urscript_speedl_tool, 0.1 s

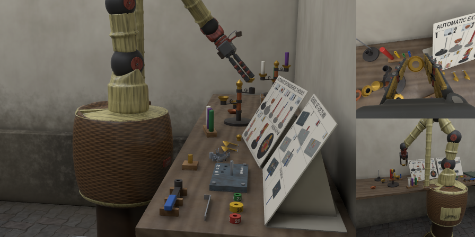R 309 243 1957, 62 76 -19, -27 -1 -96, 50. Camera 499, 0 22 98, 100 1 0

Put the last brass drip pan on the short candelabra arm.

speedl(in_tool([0.038, -0.230, 0.030, 0.25, 0.01, -0.28]), a=5)
rq_move(176)
